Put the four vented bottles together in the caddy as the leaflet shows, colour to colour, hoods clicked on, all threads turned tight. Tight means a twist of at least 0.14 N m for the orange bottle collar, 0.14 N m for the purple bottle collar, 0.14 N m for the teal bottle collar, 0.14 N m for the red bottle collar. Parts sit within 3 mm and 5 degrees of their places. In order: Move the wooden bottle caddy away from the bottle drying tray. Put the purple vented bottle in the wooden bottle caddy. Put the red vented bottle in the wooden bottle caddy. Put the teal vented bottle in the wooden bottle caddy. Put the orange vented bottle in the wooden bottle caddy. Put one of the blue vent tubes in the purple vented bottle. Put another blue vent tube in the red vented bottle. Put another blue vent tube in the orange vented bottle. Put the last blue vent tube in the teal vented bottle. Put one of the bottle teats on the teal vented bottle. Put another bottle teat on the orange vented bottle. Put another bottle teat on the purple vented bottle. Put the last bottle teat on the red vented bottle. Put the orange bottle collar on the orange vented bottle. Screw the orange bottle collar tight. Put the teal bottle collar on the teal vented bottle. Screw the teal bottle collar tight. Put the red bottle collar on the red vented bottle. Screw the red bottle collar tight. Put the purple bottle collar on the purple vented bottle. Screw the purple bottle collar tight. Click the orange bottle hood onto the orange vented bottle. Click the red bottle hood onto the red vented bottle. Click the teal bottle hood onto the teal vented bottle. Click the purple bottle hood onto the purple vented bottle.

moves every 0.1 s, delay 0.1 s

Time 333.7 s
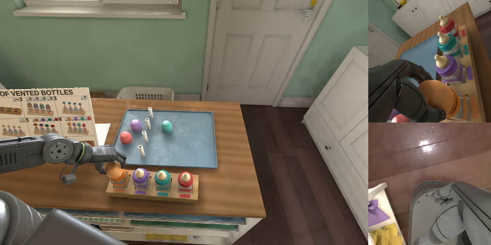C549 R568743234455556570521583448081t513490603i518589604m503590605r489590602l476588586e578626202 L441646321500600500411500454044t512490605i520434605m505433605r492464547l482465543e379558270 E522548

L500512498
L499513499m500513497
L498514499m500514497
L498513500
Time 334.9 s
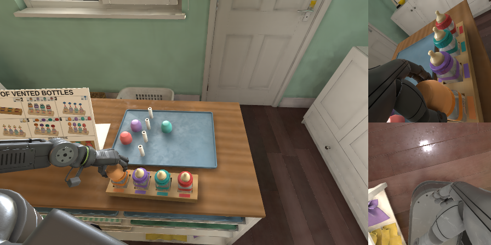C549 R568743234455555570521583448081t513490603i518589604m503590605r489590602l476588586e577626204 L441649322500600499411500454047t512494604i520435605m505434603r492464547l482465543e379558275 E522548

hold
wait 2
L497500500
L498488500
L498475501
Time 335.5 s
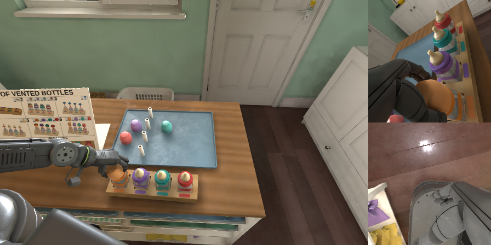C549 R568743234455555570521583448081t513490603i518589604m503590605r489590602l476588586e577626203 L441648322500600499411499454047t512494604i520434605m505433604r492464547l482465543e379557273 E522548

L499465501
L500465499
L501472498
L501483499
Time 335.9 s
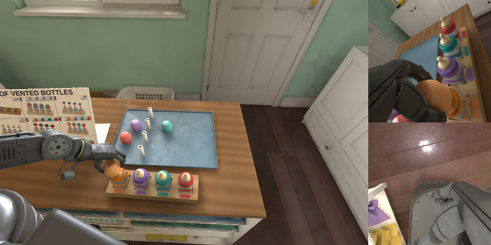C549 R569743234455556570521583448081t513490603i518589604m503590605r489590602l476588586e578626202 L441638321499600498411499454047t512493604i520433605m505432605r492464547l482465543e378555266 E522548

Lt503467493m500516496
hold
hold
hold
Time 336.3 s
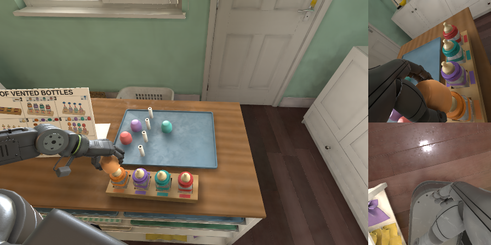C549 R568743233455556570521583448081t513490603i518589604m503590605r489590602l476588586e578626202 L441636321499600498411498455047t512493604i520434605m505433605r492464547l482465543e378555265 E522548

L502506498502500502500
L503514498503500503500
L503526498
L502533498502500501500
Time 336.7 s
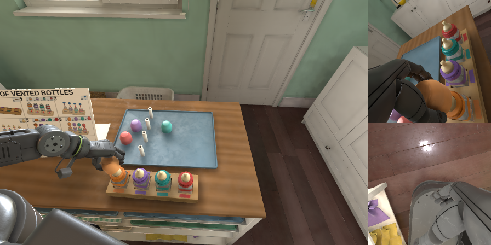C549 R568743234455556570521583448081t513490603i518589604m503590605r489590602l476588586e578626203 L441639321497600500411497454047t512493604i520434605m506433605r492464547l482465543e378555268 E522548

L501531498
L501523499
L500516499
L500512499
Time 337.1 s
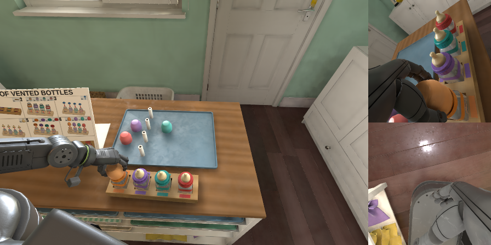C549 R568743233455556570521583448081t513490603i518589604m503590605r489590602l476588586e578626202 L441648321497600501411498454047t512493604i520434605m506433605r492464547l482465543e380557273 E522548

L500510499
L500510499
hold
L499509499
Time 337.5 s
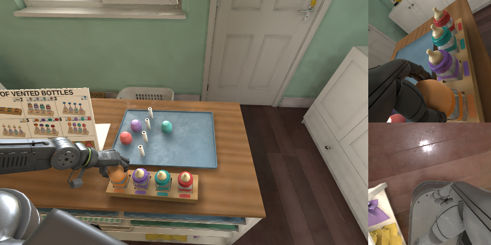C549 R568743234455555570521583448081t513490603i518589604m503590605r489590602l476588586e577626203 L441650322497600501411498454047t512494604i520434605m506433605r492464547l482465543e380557276 E522548

hold
hold
L499504498t502473496i499511498m499511497
L499501498t500491500i500504500m500504500
L499501499t500501500i500499500m500499500
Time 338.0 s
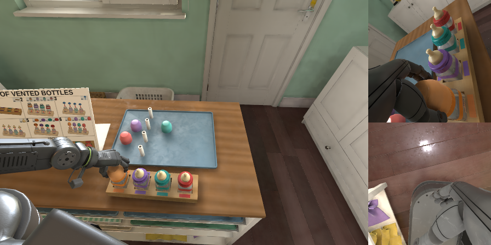C549 R568743234455556570521583448081t513490603i518589604m503590605r489590602l476588586e577626203 L441650321496600501411497454048t512494604i520434605m505433605r492464547l482465543e380557275 E522548

L499498499t500501500i500499500
L499486499500499500500t500501500i500498500m500498500
L499471502500496500500t500502500i500498500m500498500r500499500
L497457514500489500500t500504500i500494500m500494500r500500501l500501501e494496475
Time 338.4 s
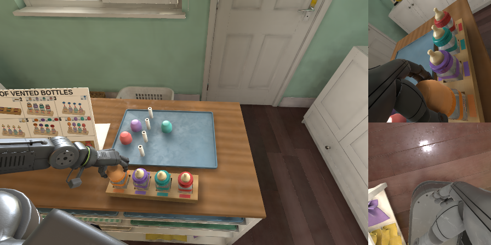C549 R568743233455556570521583448081t513490603i518589604m503590605r489590602l476588586e578626202 L441646321497600501412497453053t512497604i521432605m505431605r492464547l482465543e379556271 E522548

L495453530500482499500t500506500i499490500m500491500r500501504l500500502
L491466549500476499500t500503500r500501503l500501503
L489485563500474499500r500501504l501502503
L487504571500473499500t500499500r500500503l501502504
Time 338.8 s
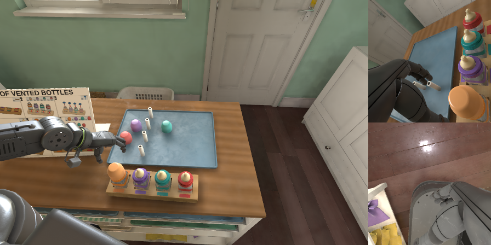C549 R568743234455556570521583448081t513490603i518589604m503590605r489590602l476588586e578626203 L439634335497600499425498434067t512501604i520422605m505422605r492465551l482466546e379556271 E522548

L487517573501472499500t500499500
L487526570501472499500t500499500r500500502l500500503
L488533567502473499500
L489539562502473499500r500500501
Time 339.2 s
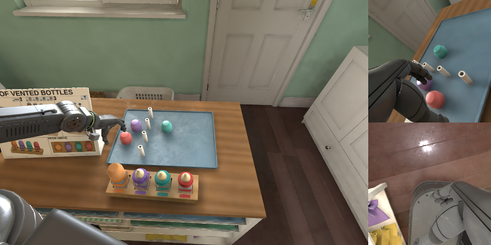C549 R568743233455556570521583448081t513490603i518589604m503590605r489590602l476588586e578626202 L435642359500600498450498413066t512500604i520422605m505422605r492465554l482467550e386559288 E522548

L490543555502475500500r500501501e535516551
L492541541502479500500
L495534527502484500500
L498522513501490500500r500500501
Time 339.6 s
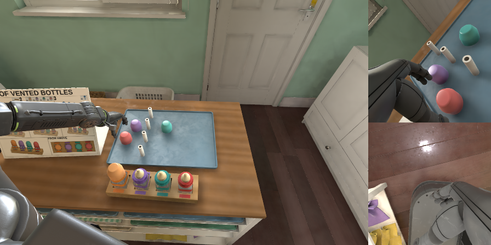C549 R568743233455556570521583448081t513490603i518589604m503590605r489590602l476588586e578626202 L432655374501600499474499404066t512500604i520422605m505422605r492466555l482467550e396564302 E522548

L499511505501495501500r500500501
hold
hold
hold
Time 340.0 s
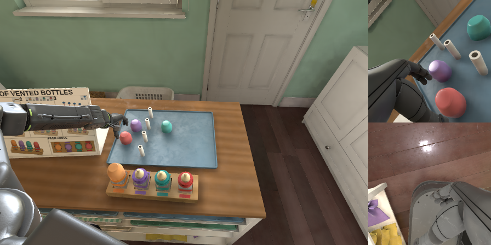C549 R568743233455556570521583448081t513490603i518589604m503590605r489590602l476588586e578626202 L432658376500600500478500402066t512500604i520422605m505422605r492466556l482467550e398566304 E522548

hold
L502508499
L502518499
L502526499
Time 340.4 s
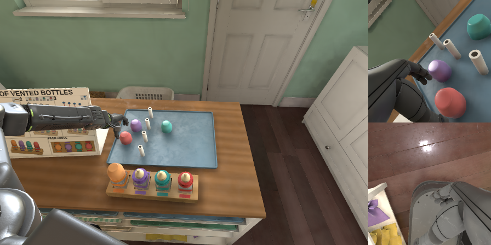C549 R568743233455556570521583448081t513490603i518589604m503590605r489590602l476588586e578626202 L432661376500600500478500402066t512500604i520422605m505422605r492466556l482467550e399567304 E522548

L502529500
L501527499
L500522499
L500513498
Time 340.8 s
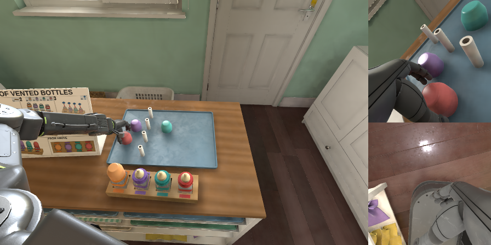C549 R568743233455556570521583448081t513490603i518589604m503590605r489590602l476588586e578626202 L432670376500600500478500403066t512500604i520422605m505422605r492466556l482467550e403573306 E522548

hold
L501501499
hold
hold
hold
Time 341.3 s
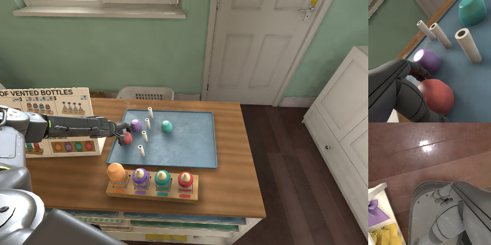C549 R568743233455556570521583448081t513490603i518589604m503590605r489590602l476588586e578626202 L432672376500600500478500403066t512500604i520422605m505422605r492466556l482467550e403575306 E522548

Lt500493500i500506500m500506500
Lt500487500i500512500m500512500
Lt500487500i500512500m500512500
Lt500488500i500512500m500512500
Lt501489500i500503500m500502500r500500499l500500499
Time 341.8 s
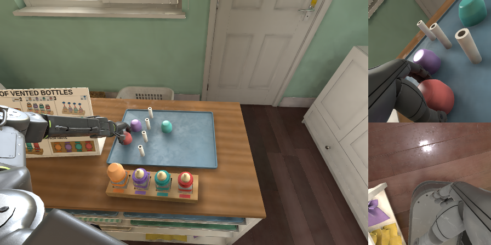C549 R568743233455556570521583448081t513490603i518589604m503590605r489590602l476588586e578626202 L432672376500600500478500402049t512493604i520431605m505431605r492466556l482467550e403575306 E522548

Lt502477497i499507499m500506498r500500497l500500498
Lt503467493i499512498m499511497l501500498
Lt502470493i499514498m499513496l501499498
L501491498501502500500t502470492i499518497m500517496r500500498l501499498
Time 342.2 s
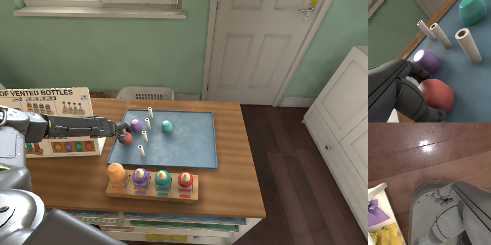C549 R568743233455556570521583448081t513490603i518589604m503590605r489590602l476588586e578626202 L432672376500600500478500402045t513488604i520430605m505431605r492466553l482467548e403575306 E522548

L503477496501507500500i499519497m500517496r500500498
L512462489500513500500r500500498l500500498
L524451479500521500500i498517497r500500498l500500498
L537449467500526500500
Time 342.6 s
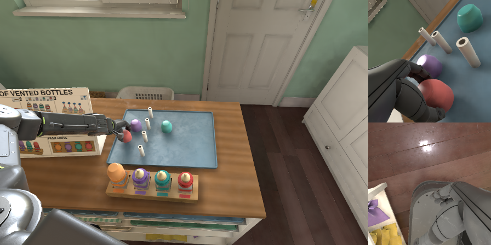C549 R568743233455556570521583448081t513490603i518589604m503590605r489590602l476588586e578626202 L434664374500600500469500405043t512488604i520432605m505433605r492466551l482466546e399567304 E522548

L546452459500529500500t503470492m499514496r500500498l500500498
L552458454499531500500
L556463451499531500500
L558468450499532499500r499499499l500499499
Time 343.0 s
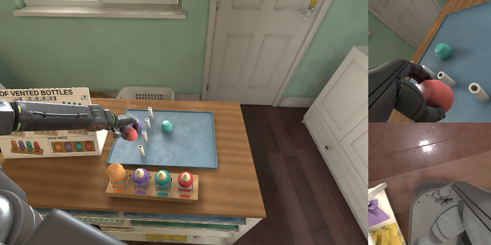C549 R568743233455556570521583448081t513490603i518589604m503590605r489590602l476588586e578626202 L449648362499600501440500420043t512488604i519432605m505433605r492466549l482466544e393559299 E522548

L559472449499532499500
L559474448499532499500
L560476447499531500500
L560479447499531500500r500499499
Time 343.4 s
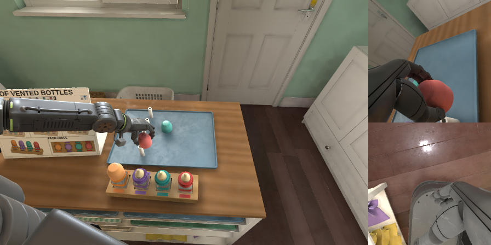C549 R568743233455556570521583448081t513490603i518589604m503590605r489590602l476588586e578626202 L468639345500600501416500446043t512488604i519432605m505433605r491465548l482465543e394558300 E522548

L561482447499531500500
L561485447499531500500
L560488447499530499500
L553494452500527499500
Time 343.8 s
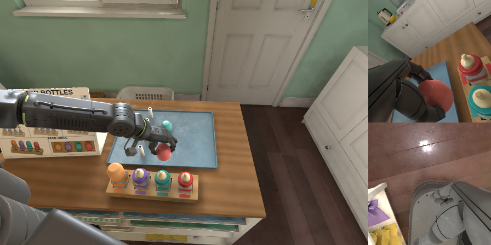C549 R568743233455556570521583448081t513490603i518589604m503590605r489590602l476588586e578626202 L488633328499600500402499479043t512488604i519432605m505433605r491464547l482465543e402557309 E522548

L542500461500522499500e535500527
L528504473500516500500
L515503485
hold
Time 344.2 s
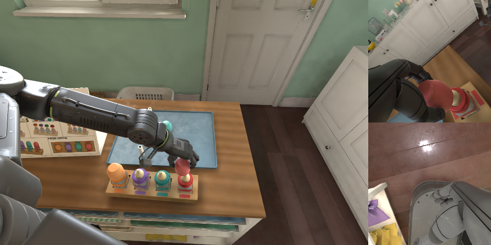C549 R568743233455556570521583448081t513490603i518589604m503590605r489590602l476588586e577626202 L501633316499600501400499503043t512488604i519432605m505433605r491464547l482465543e411557316 E522548

hold
hold
L500500499
L500501499499500499500
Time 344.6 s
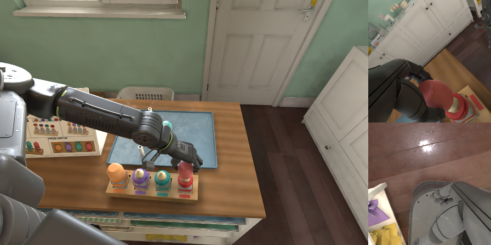C549 R568743233455556570521583448081t513490603i518589604m503590605r489590602l476588586e577626202 L502633316500600501400499505043t512488604i519432605m505433605r491464547l482465543e412557317 E522548

L500507499
L499514500499500500500
L499527499
L499536499
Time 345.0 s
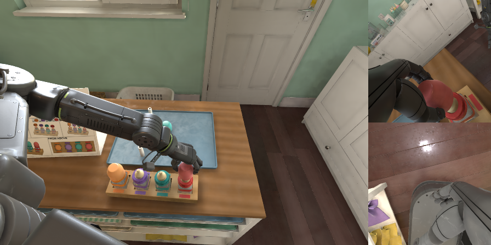C549 R568743233455556570521583448081t513490603i518589604m503590605r489590602l476588586e577626202 L502638316500600499400500505043t512488604i519432605m505433605r491464547l482465543e413559317 E522548

L500533499
L500525499500500500500
L499517499
L499512499
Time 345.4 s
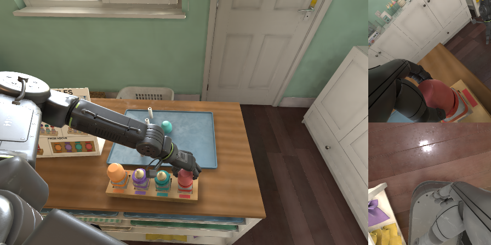C549 R568743233455556570521583448081t513490603i518589604m503590605r489590602l476588586e577626202 L502647316500600499400500505045t512490604i519432605m504432605r491464547l482465543e416564318 E522548

L499511499
L499511499
L499510499t502467492i499516498m501514497
hold
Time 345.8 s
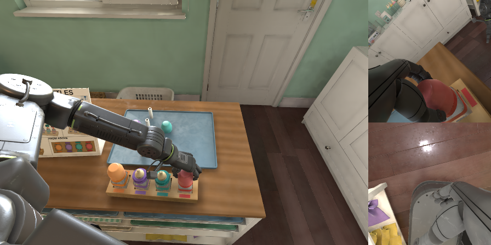C549 R568743234455556570521583448081t513490603i518589604m503590605r489590602l476588586e577627203 L502649316500600500400500505047t512492604i520432605m505432604r491464547l482465543e416566319 E522548

hold
L498505499t502474496i499512499m500511498
L498502499t501491500i500504500m500504500
L498501499t500501500i500499500m499500500
L499499499t500501500m500499500
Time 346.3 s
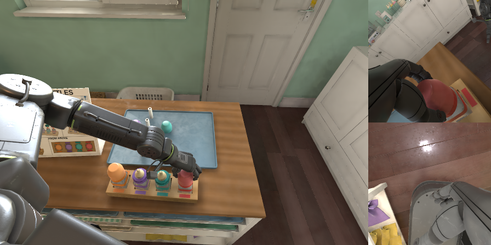C549 R568743234455556570521583448081t513490603i518589604m503590605r489590602l476588586e577626203 L502648316500600500400500505049t512493604i520431605m505432605r491464547l482465543e416565318 E522548

L499485499500498500500t500501500i500498500m500498500
L498469504500495500500t500502500i500498500m500498500
L492461522500487500500t500505499i500495500m500495500r500500501l500500501e483479492
L486464544500478500500t501507499i500492500m500491500r500502503l501502502e483479491
